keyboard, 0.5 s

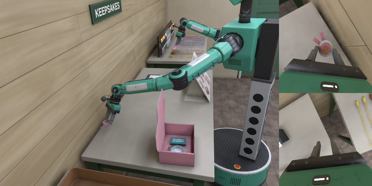R 330 589 2119, -23 96 15, 53 -1 85, 34. L -257 777 1143, -39 89 -25, -53 0 85, 51. Base. Camera 861, -4 46 89, 100 8 0

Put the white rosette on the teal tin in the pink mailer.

L> d60 r89 w55 e4 x2
